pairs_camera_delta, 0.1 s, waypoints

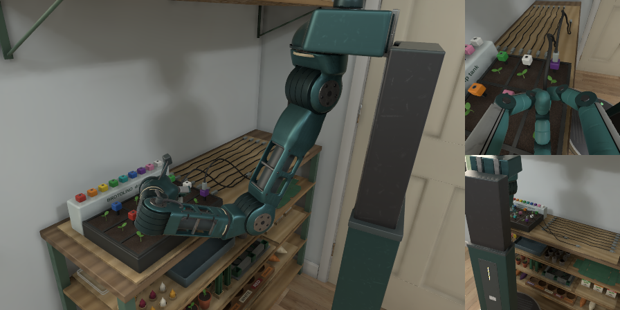R -156 115 936, 27 13 95, 68 67 -29, 5, tips 0 -6 152, 11 6 150, 11 -6 132. Base. Camera 1476, 3 -91 -41

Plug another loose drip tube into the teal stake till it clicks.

position x=+0 y=+15 z=+6 rotation rx=-0.3 ry=+0.1 rz=+0.0 grip=+7 thumb thumb_x=+0 thumb_y=+26 thumb_z=-17 index index_x=-21 index_y=-12 index_z=-15 middle middle_x=+0 middle_y=+0 middle_z=+0 | base forward=+0 left=+0 turn_left=+0.0
